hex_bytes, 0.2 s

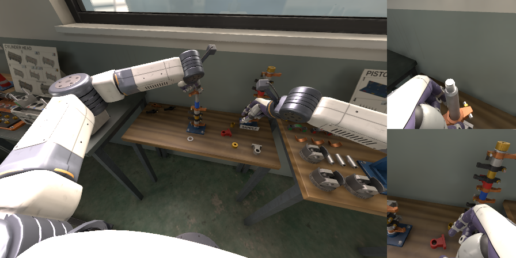R 212 358 416, -46 87 20, 38 -1 92, 21, tips 15 22 125, 15 72 126, 6 44 74, -10 40 66, -21 39 60. L 15 315 563, 39 87 31, 62 0 -79, 13, tips 17 -28 124, 16 -66 125, 6 -45 63, -11 -43 56, -22 -42 51. Base. Head 12 46. Camera 581, 0 72 69, 100 0 0

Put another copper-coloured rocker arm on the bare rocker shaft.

800800800800800800C8280080080080080080080080080080080080080080080074080094A800800800FFF7F780A80C800800800800800800800800800800800800800800800800800
